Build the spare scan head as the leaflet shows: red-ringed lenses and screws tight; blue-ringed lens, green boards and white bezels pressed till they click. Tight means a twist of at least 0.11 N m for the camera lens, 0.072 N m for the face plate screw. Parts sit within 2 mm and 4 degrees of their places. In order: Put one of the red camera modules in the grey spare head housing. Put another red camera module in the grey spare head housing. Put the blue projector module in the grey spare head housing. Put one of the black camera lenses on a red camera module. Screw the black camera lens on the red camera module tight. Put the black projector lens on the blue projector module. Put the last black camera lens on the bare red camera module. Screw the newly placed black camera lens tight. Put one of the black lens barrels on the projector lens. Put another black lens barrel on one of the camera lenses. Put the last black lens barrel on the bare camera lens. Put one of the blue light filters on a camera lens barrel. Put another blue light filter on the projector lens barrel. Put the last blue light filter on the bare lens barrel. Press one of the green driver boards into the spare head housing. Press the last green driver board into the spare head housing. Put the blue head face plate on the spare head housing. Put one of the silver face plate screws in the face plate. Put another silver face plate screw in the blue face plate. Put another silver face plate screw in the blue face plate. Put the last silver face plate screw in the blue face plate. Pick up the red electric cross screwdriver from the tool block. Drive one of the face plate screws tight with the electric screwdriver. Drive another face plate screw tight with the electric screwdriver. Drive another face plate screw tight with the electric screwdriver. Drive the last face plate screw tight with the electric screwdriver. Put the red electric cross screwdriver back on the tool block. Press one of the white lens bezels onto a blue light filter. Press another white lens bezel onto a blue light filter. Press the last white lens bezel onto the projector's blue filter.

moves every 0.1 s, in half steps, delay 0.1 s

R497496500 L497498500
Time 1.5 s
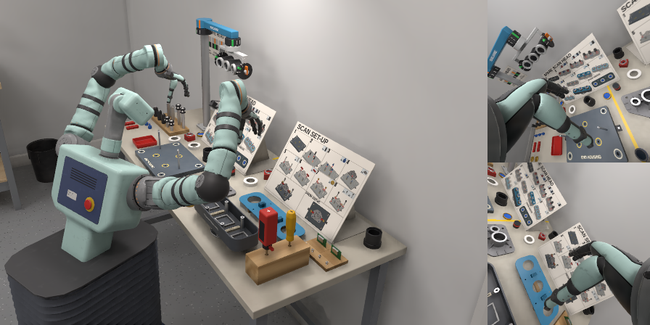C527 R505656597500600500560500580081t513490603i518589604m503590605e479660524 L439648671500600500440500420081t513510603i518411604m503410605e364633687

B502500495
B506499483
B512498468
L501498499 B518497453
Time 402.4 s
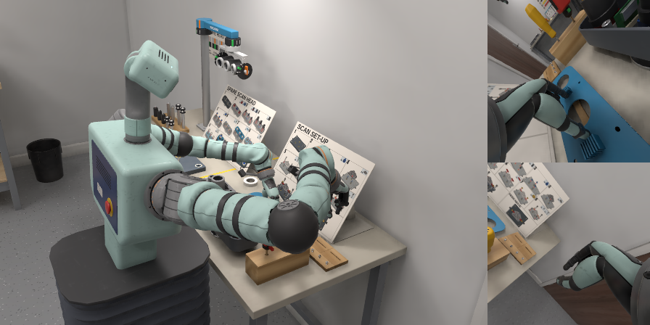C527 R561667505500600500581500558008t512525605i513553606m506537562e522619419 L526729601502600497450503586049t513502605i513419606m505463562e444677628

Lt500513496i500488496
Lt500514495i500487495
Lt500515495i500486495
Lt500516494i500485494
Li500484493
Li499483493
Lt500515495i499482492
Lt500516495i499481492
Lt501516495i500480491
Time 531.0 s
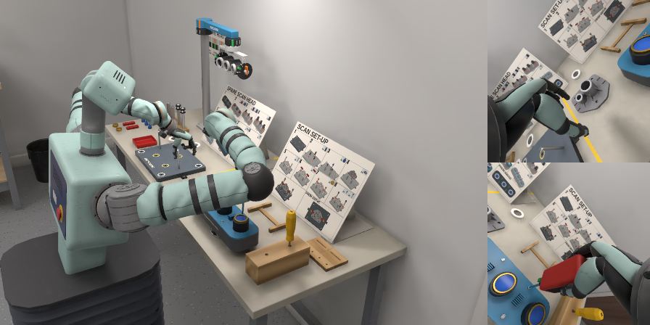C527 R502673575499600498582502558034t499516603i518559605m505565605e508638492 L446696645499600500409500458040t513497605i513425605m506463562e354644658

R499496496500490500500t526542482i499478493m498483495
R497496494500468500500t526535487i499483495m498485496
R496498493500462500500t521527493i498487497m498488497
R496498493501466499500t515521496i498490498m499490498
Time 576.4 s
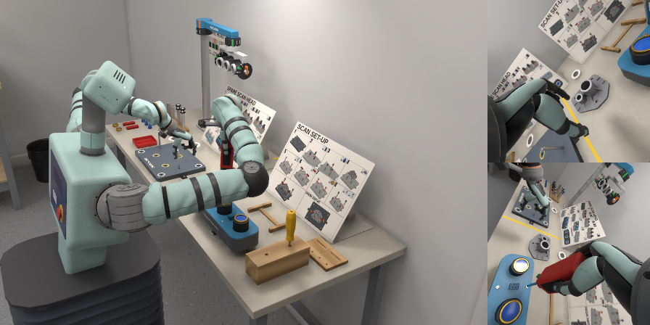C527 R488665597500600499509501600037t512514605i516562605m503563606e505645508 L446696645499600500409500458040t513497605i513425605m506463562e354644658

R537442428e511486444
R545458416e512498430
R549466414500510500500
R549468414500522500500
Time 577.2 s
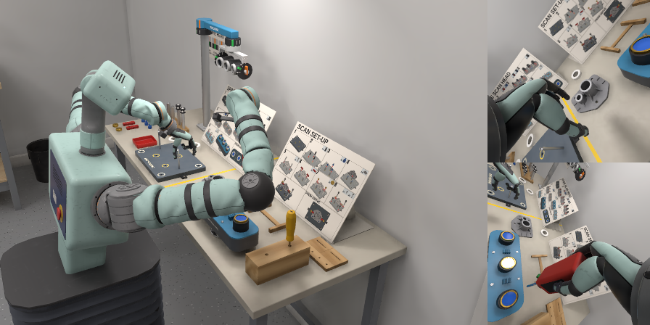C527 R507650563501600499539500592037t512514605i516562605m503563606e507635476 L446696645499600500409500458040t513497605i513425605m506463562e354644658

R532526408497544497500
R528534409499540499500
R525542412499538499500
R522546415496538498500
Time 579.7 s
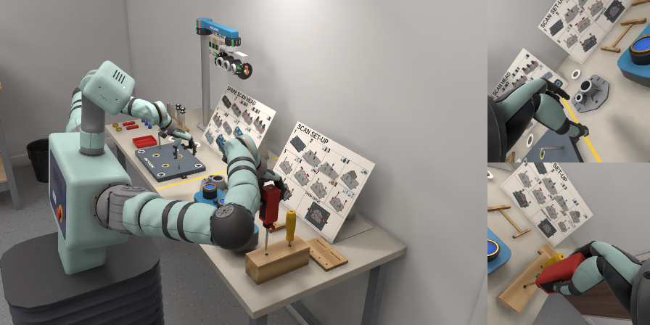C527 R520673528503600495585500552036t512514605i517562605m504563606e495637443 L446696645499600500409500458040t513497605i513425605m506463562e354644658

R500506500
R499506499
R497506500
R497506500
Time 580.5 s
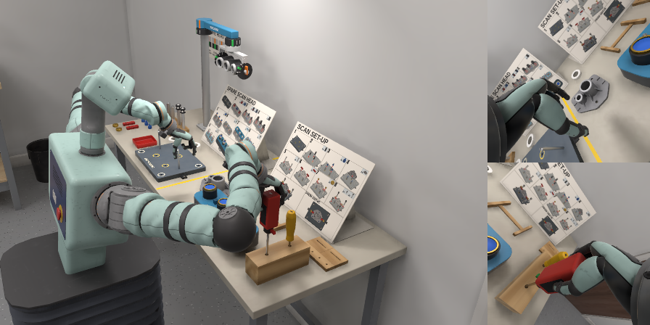C527 R520678529503600495585500552036t512514605i517562605m504563606e496639444 L446696645499600500409500458040t513497605i513425605m506463562e354644658

hold
hold
hold
R499508499499500501500
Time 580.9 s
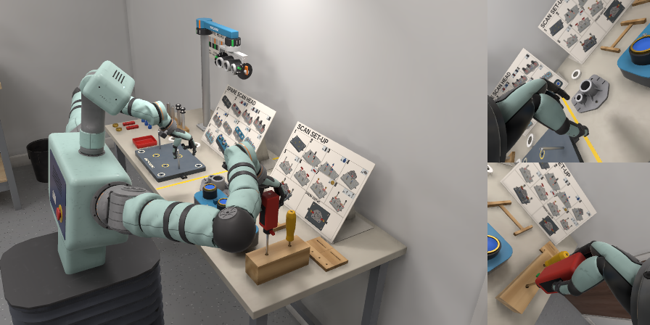C527 R520679529503600495585500552036t514513605i516562605m503562606e496639444 L446696645499600500409500458040t513497605i513425605m506463562e354644658

R499518499t501526494m500491497
R499530499
R500542497
R503536497500500500500
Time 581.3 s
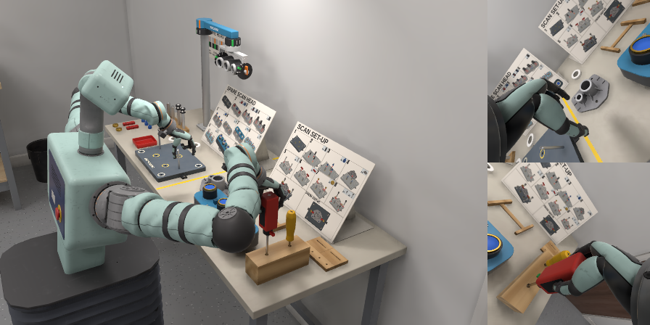C527 R519682529503600494585501552036t513513605i516562605m503562605e496640444 L445696645500600500409500458040t513497605i513425605m506463562e354645658

R500526497
R496520498
R494516500499498499500
R497512500t501525494m501491498
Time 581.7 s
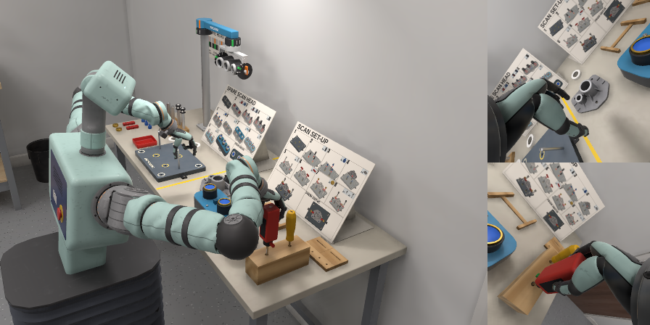C527 R520690529502600494585501552036t513513605i516562605m503563605e497643444 L446696645499600500409500458040t513497605i513425605m506463562e354644658

R500506500500500500500
hold
hold
R499476499
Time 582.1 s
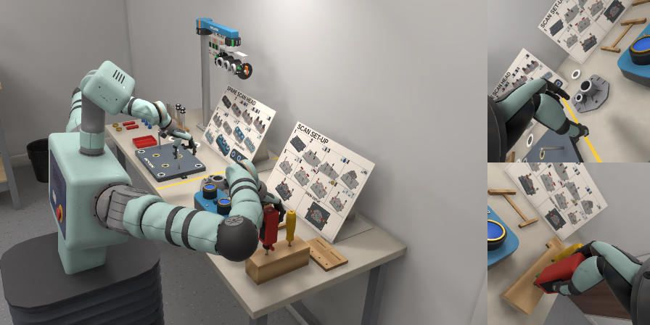C527 R520692529503600493585502553036t513513605i516562605m503563606e497645444 L446696645499600500409500458040t513497605i513425605m506463562e354644658

R499450499
R497420500
R496402501
R490398512500498500500
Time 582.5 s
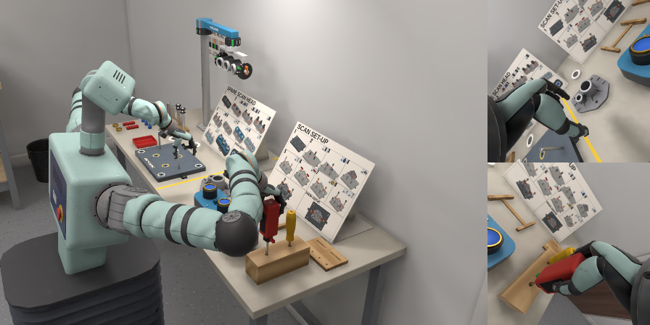C527 R520683529503600493585502553036t513513605i516562605m503563606e496641444 L446696645499600500409500458040t513497605i513425605m506463562e354644658

R479404527500496500500
R468420551500494500500
R457440569500494500500
R450454578500494500500
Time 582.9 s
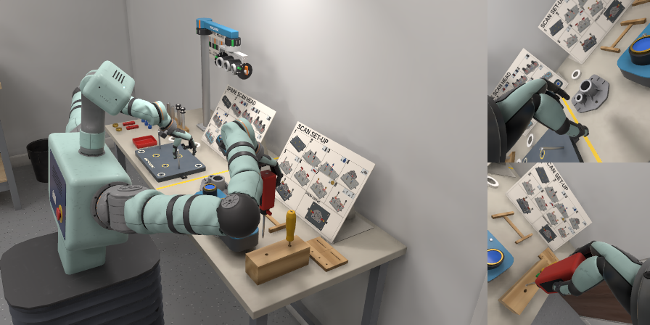C527 R516663535503600493583502555036t513513605i516562605m503563606e499633452 L446695645499600500409500458040t513497605i513425605m506463562e354644658

R447460581501494499500
R447466581501492499500
R448470583501492499500
R454478586501490499500t500525494i501484497m500491497e506484595
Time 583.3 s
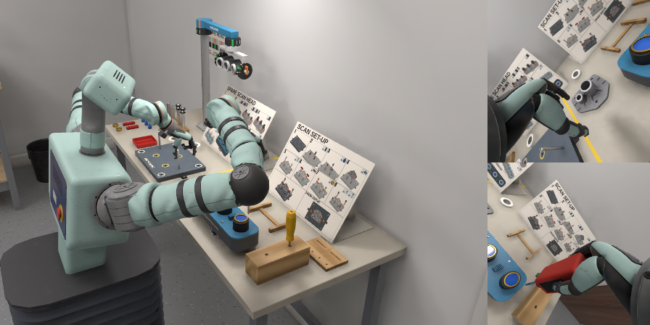C527 R505655553503600493581501559036t513513605i516562605m503563606e503626471 L446696645499600500409499458040t513497605i513425605m506463562e354644658

R461486590500490500500e504498599
R466494593501492501500e499502596
R467498595503492500500
R469506593503494500500
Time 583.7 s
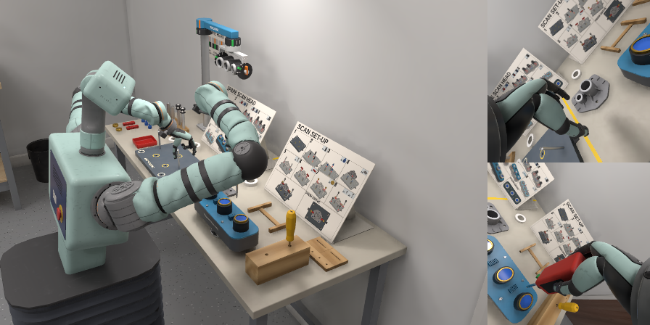C527 R496652574504600493577502564036t512514605i518562606m503563606e503623493 L446696645499600500409500458040t513497605i513425605m506463562e354644658

R469510591504494499500
R475518580504494499500
R480524564503494500500
R489530535503494500500e497536538
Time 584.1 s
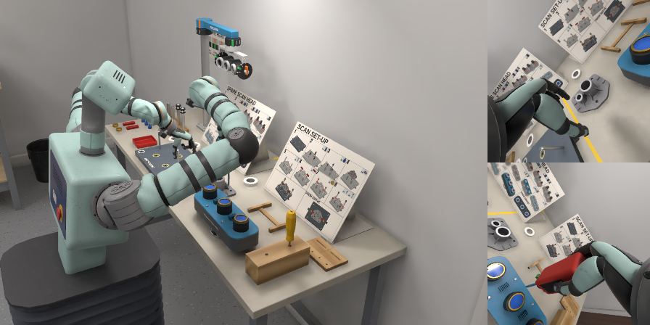C527 R489655594504600493574501568036t511514605i518562606m503563606e498624513 L446696645499600500409500458040t513497605i513425605m506463562e354644658

R497530511t503525494m500490497
R501516499
hold
hold
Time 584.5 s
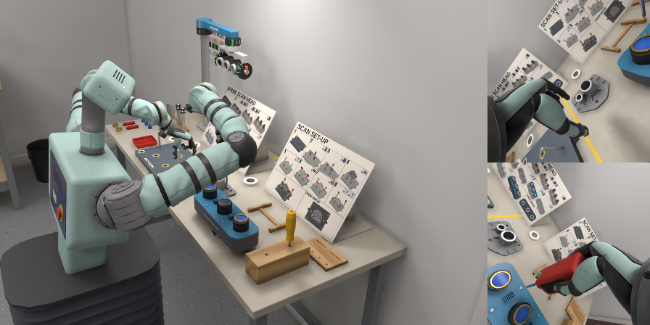C527 R488662600504600494572501570036t512514605i518562606m503563606e498630517 L446696645499600500409500458040t513497605i513425605m506463562e354644658

R497494497
hold
hold
R500496494
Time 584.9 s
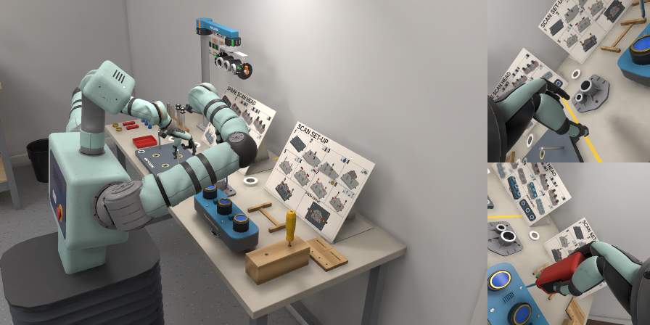C527 R487662600504600495572501570036t512514605i518562606m503563606e498630517 L446696645499600500409500458040t513497605i513425605m506463562e354644658

hold
R500494494
hold
Rt504525494i499484496
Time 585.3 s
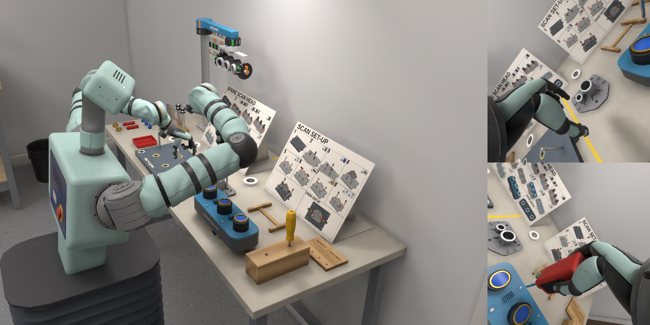C527 R488662600504600495572501570036t512514605i518562606m503563606e498630517 L446696645499600500409500458040t513497605i513425605m506463562e354644658

hold
R497500497
R499510499
R499522501
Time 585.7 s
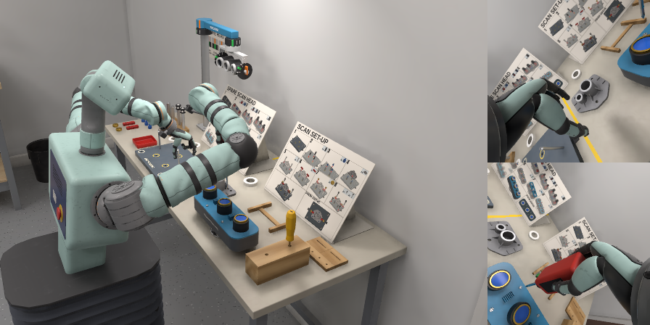C527 R488662600504600495572501570036t514513605i517562606m503562606e498630517 L446696645499600500409500458040t513497605i513425605m506463562e354644658

R497534503
R497532500
R499522499t500525494
R499510496
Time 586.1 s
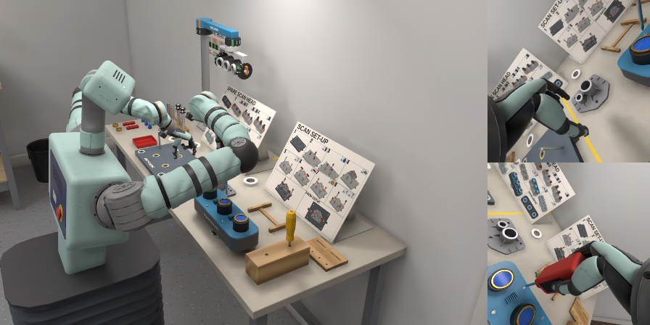C527 R488669601504600495572501570036t514513605i517562606m503562606e499634518 L446696645499600500409500458040t513497605i513425605m506463562e354644658

hold
hold
hold
R499496499
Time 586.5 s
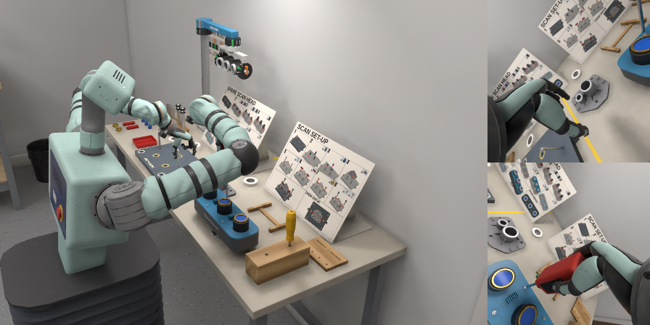C527 R488671600504600495572501570036t513513605i517562606m503562606e499635518 L446696645499600500409500458040t513497605i513425605m506463562e354644658

R499500499
R499502499
R497502497
R499504496
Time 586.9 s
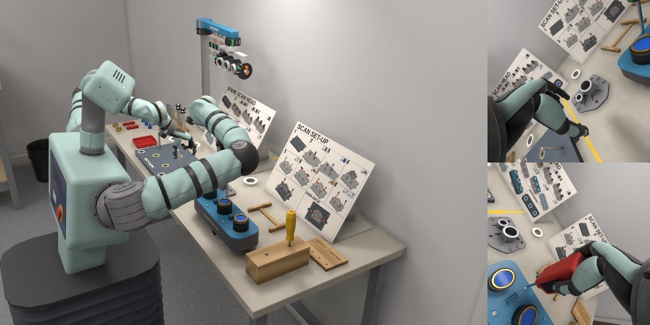C527 R488672601504600495572501570036t513513605i517562606m503562606e499636518 L446696645499600500409500458040t513497605i513425605m506463562e354644658

R499506496
hold
hold
hold
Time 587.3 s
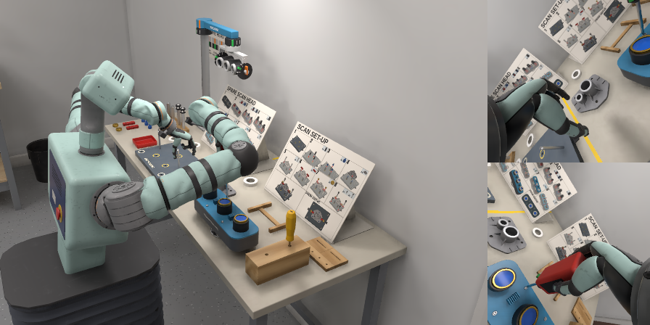C527 R487672601504600495572500570036t513513605i517562606m503562605e499636518 L446696645499600500409500458040t513497605i513425605m506463562e354644658

hold
hold
hold
hold
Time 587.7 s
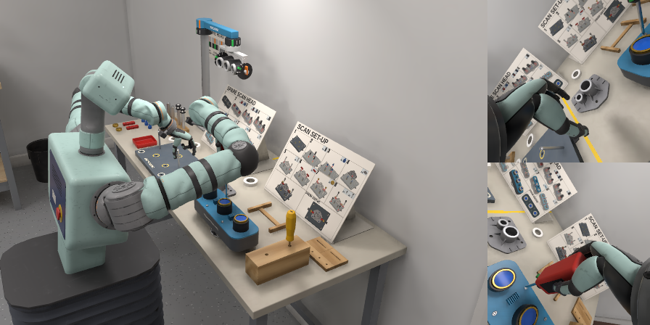C527 R487672601504600495572501570036t513513605i517562606m503562605e499636518 L446696645499600500409500458040t513497605i513425605m506463562e354644658

Rt503530491i500481494m501489496
R500506497t505543482i500472489m501484494
R500506497500502500500t506548477i499469487m501482493
R500506497497504500500i497470487
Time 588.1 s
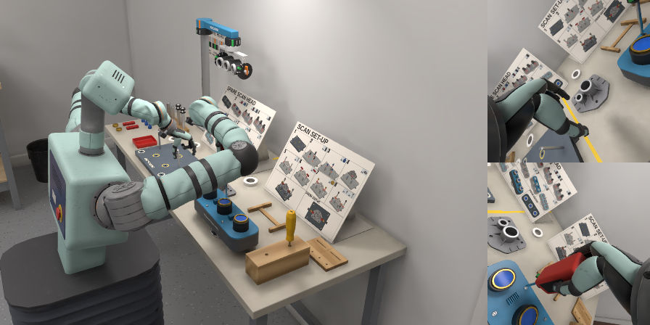C527 R487672601504600495572500570036t512513605i520561605m504562605e499636518 L446696645499600500409500458040t513497605i513425605m506463562e354644658

R499506499t508549476
R497500500500502500500
hold
R496500496500502500500
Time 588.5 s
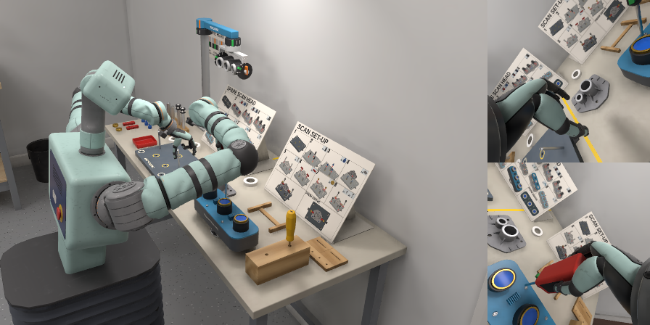C527 R487673601504600494573501568035t511514605i517561605m504562605e499636519 L446696645499600500409500458040t513497605i513425605m506463562e354644658

R497500494500504500500
hold
R500500494500502500500
hold
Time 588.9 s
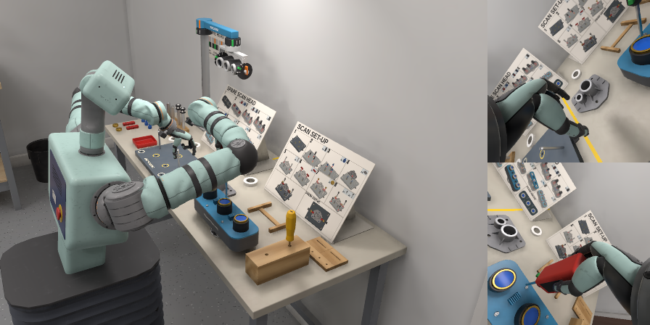C527 R487673601504600494575501567035t512514605i517561605m504562605e499635519 L446696645499600500409500458040t513497605i513425605m506463562e354644658

R500500494500502500500
R502500496
R502500496500502500500t508548476
R503500497500504500500
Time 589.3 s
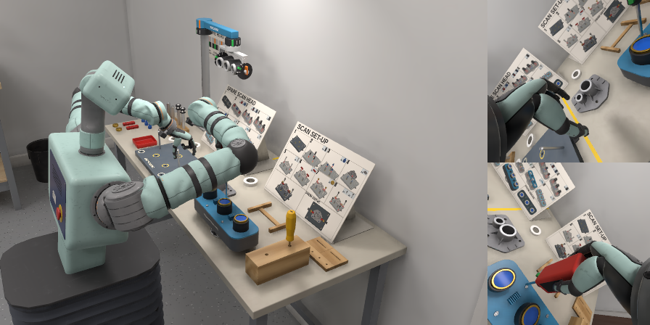C527 R488673600504600494575501566035t512514605i517561605m504562605e499635519 L446696645499600500409500458040t513497605i513425605m506463562e354644658

hold
R500500500500502500500
hold
R499500501500502500500
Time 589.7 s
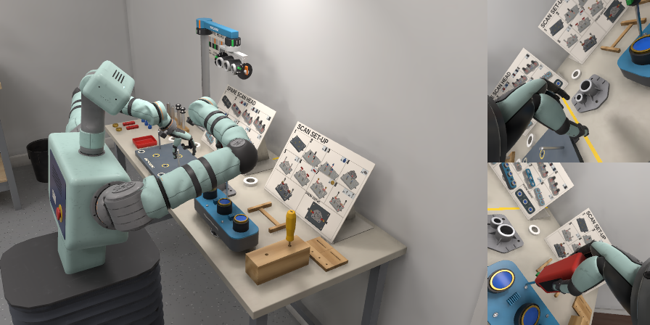C527 R488673601504600494577501564035t514514605i517561605m504562605e499635519 L446696645499600500409500458040t513497605i513425605m506463562e354644658

R497500500500504500500
hold
R496500496
R496500496500502500500
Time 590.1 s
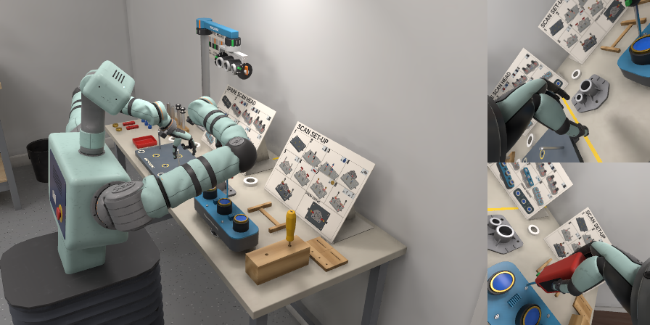C527 R488673601503600494578501563035t515514605i517561605m504562605e498634520 L446696645499600500409500458040t513497605i513425605m506463562e354644658

hold
R499502496500502500500
hold
R499500496t504547477
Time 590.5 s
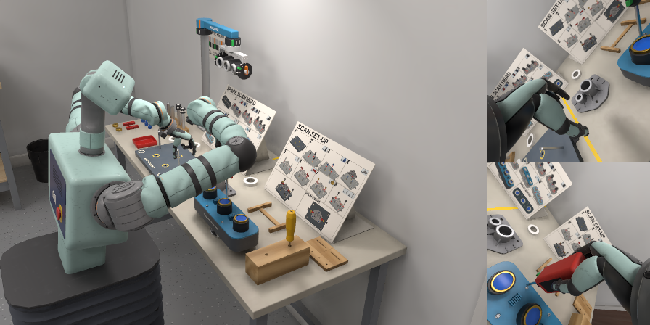C527 R487673601504600494579501562035t515514605i517561605m504562605e498634520 L446696645499600500409500458040t513497605i513425605m506463562e354644658

hold
R499502496500502500500
hold
R500500494500502500500
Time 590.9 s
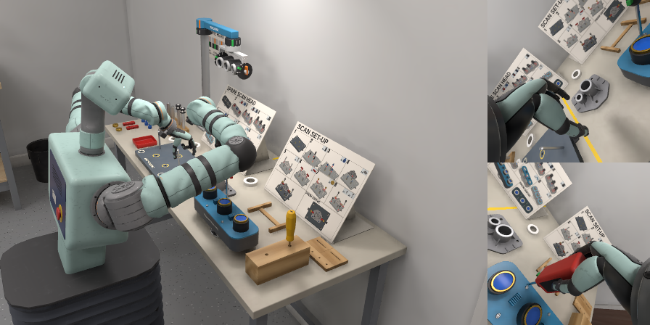C527 R487673601504600494579501561035t515514605i517561605m504562605e498633520 L446696645499600500409500458040t513497605i513425605m506463562e354644658

R502502493
R503502494500502500500
R503502497
R501502499500502500500
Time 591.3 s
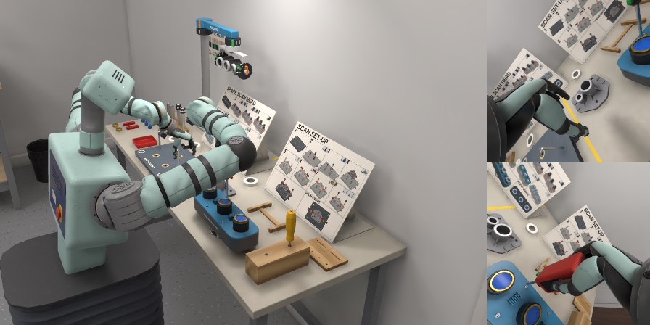C527 R488673600504600494580501560035t515514605i517561605m504562605e498633520 L446696645499600500409500458040t513497605i513425605m506463562e354644658

R500502500500504500500
R500502500
R499502499500502500500
R497502497
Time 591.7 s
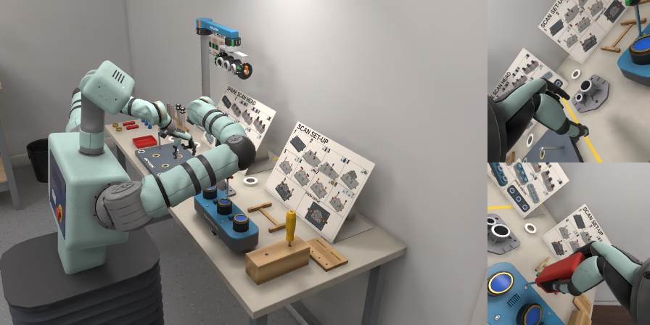C527 R488673601504600494581501558035t515514605i517561605m504562605e497633520 L446696645499600500409500458040t513497605i513425605m506463562e354644658

R497502497500502500500
Rt503547477
R500502497500502500500
hold
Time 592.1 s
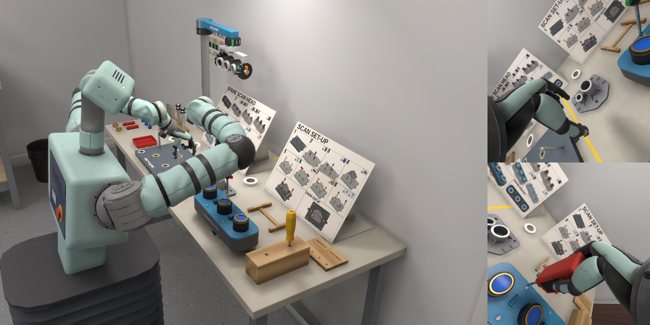C527 R488673601503600494582500557035t514514605i517561605m504562605e497632521 L446696645499600500409500458040t513497605i513425605m506463562e354644658

R499502496499502501500
hold
R500502497500502500500
hold
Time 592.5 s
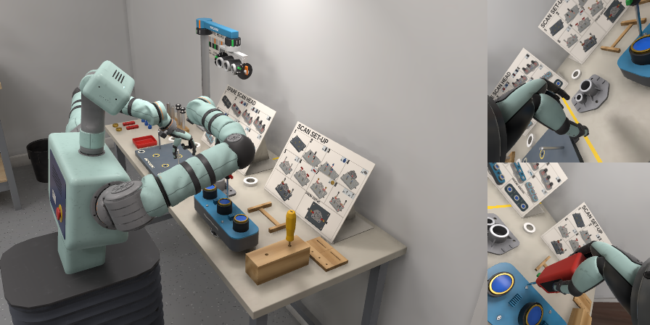C527 R488673601503600494583501556035t513514605i517561605m504562605e497632521 L446696645499600500409500458040t513497605i513425605m506463562e354644658

hold
hold
hold
hold
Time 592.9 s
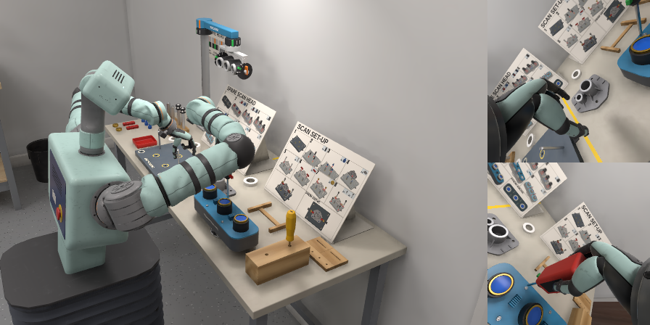C527 R488673601503600494583500556035t513514605i517561605m504562605e497632521 L446696645499600500409500458040t513497605i513425605m506463562e354644658

hold
hold
hold
hold
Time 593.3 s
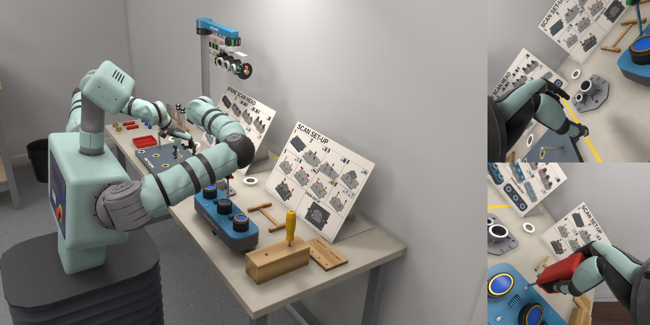C527 R488673601503600494583500556035t513514605i517561605m504562605e497632521 L446696645499600500409500458040t513497605i513425605m506463562e354644658

hold
hold
hold
hold
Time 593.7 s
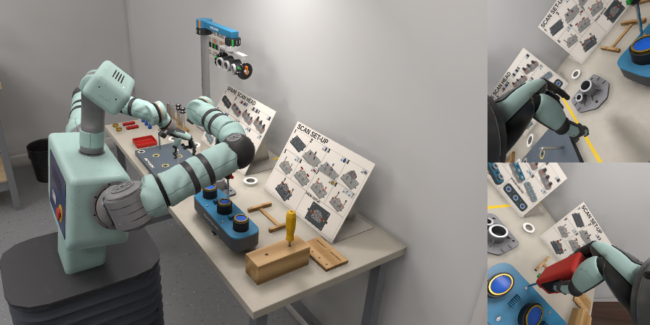C527 R488673601504600494583500556035t512514605i517561605m504562605e497632521 L446696645499600500409500458040t513497605i513425605m506463562e354644658

hold
hold
hold
hold
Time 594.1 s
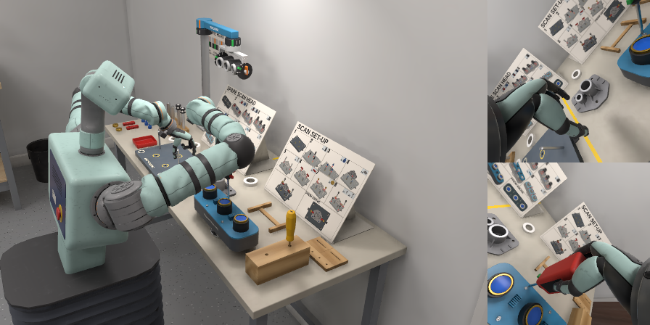C527 R488673601504600494583500556035t512514605i517561605m504562605e497632521 L446696645499600500409500458040t513497605i513425605m506463562e354644658

hold
hold
hold
hold
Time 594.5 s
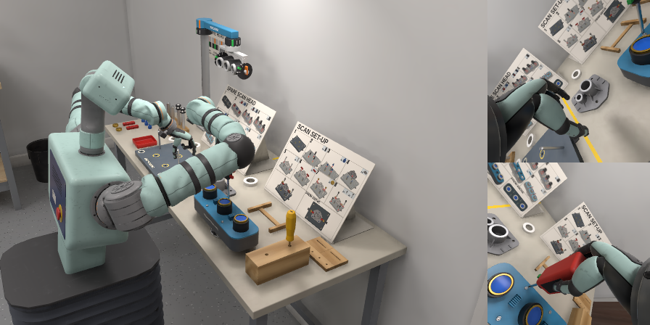C527 R488673601503600494583501556035t512514605i517561605m504562605e497632521 L446696645499600500409500458040t513497605i513425605m506463562e354644658

hold
hold
hold
hold
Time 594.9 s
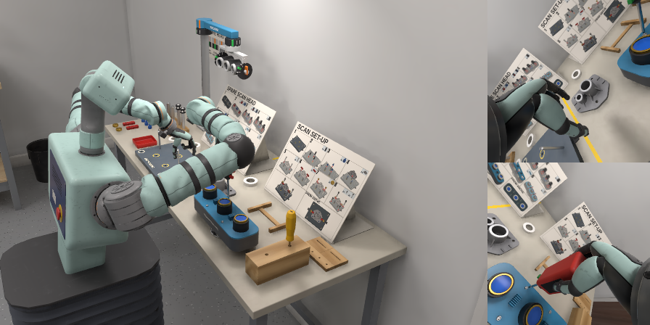C527 R488673601503600494583501556035t512514605i517561605m504562605e497632521 L446696645499600500409500458040t513497605i513425605m506463562e354644658

hold
hold
hold
hold
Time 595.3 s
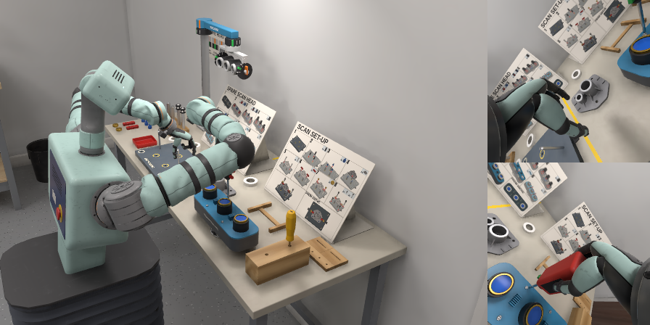C527 R488673601503600494583501556035t512514605i517561605m504562605e497632521 L446696645499600500409500458040t513497605i513425605m506463562e354644658

hold
hold
hold
hold
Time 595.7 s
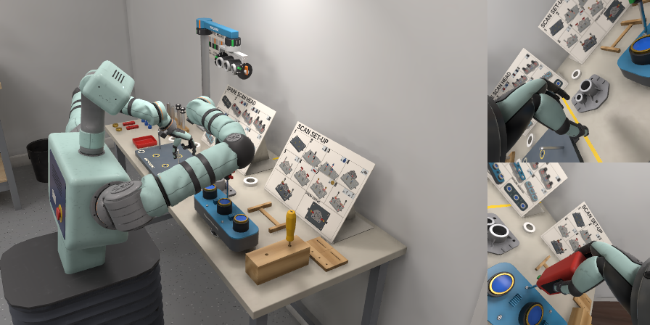C527 R488673601503600494583501556035t512514605i517561605m504562605e497632521 L446696645499600500409500458040t513497605i513425605m506463562e354644658

hold
hold
hold
Rt507548477m500483494
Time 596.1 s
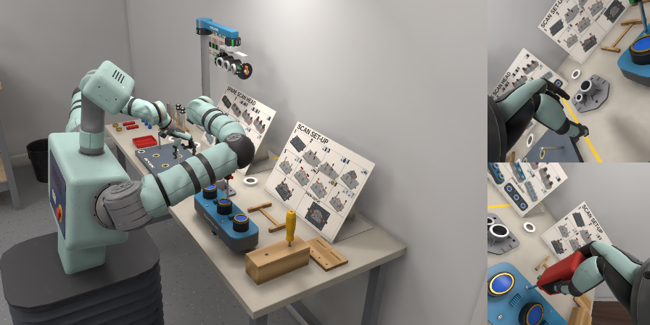C527 R488673601503600493583501556035t512514605i517561605m504562605e497632521 L446696645499600500409500458040t513497605i513425605m506463562e354644658

hold
hold
hold
hold
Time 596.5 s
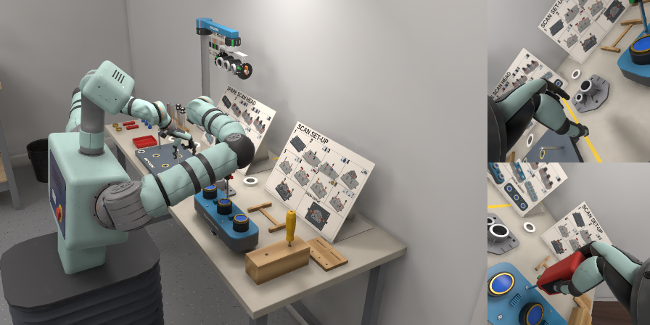C527 R488673601503600493583501556035t512514605i517561605m503562605e497632521 L446696645499600500409500458040t513497605i513425605m506463562e354644658

hold
hold
hold
hold
